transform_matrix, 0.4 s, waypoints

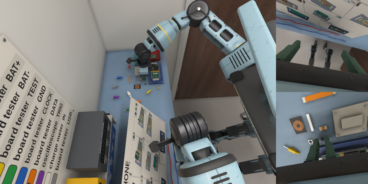R 550 -407 29, 0 0 -100, -5 -100 0, 16. L 460 77 217, 0 0 -100, 0 -100 0, 110. Base. Camera 555 204 796, 5 -55 -83, -99 5 -9
right matrix: 0.999 -0.046 0.004 0.550 -0.046 -0.999 0.003 -0.407 0.004 -0.003 -1.000 0.029; gripper: 0.016
left matrix: 1.000 0.000 0.001 0.460 0.000 -1.000 0.000 0.077 0.001 0.000 -1.000 0.217; gripper: 0.110
base: 0.000 0.000 0.000

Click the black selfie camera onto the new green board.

right matrix: 0.996 -0.084 0.003 0.549 -0.084 -0.996 0.003 -0.407 0.003 -0.004 -1.000 0.015
left matrix: 1.000 0.000 0.001 0.461 0.000 -1.000 0.000 0.077 0.001 0.000 -1.000 0.217
